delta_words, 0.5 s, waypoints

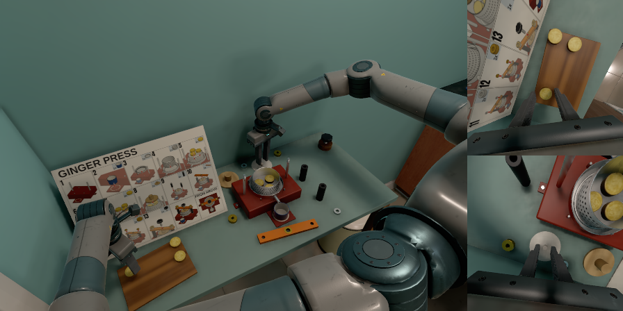R 88 803 829, 0 100 0, -80 0 -60, 28. L -353 788 373, 0 100 1, 82 0 -58, 48. Base. Camera 841, -3 68 73, 100 4 0

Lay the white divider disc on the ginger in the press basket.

R left 1 down 20 tipaway 0 L right 0 tipaway 0 B500500500
